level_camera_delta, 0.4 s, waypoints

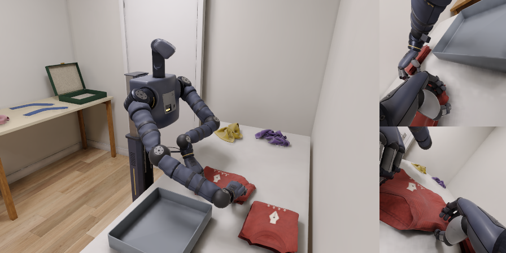R 221 716 949, 27 87 42, 46 -50 73, 30, tips 15 24 125, 21 69 125, 4 69 125, -12 70 122, -28 72 109. L 22 711 1025, 0 100 0, -53 0 85, 32, tips 15 -23 124, 21 -71 125, 4 -70 125, -13 -71 122, -28 -73 109. Base. Camera 742, 1 36 93, 100 -2 0

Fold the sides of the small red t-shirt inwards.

R500498501500500500501t500500499i500500500m500500500r500500500l500500500 L500499501500500500501t500500500i500500500m500499500r500500500l500500500 B500500500
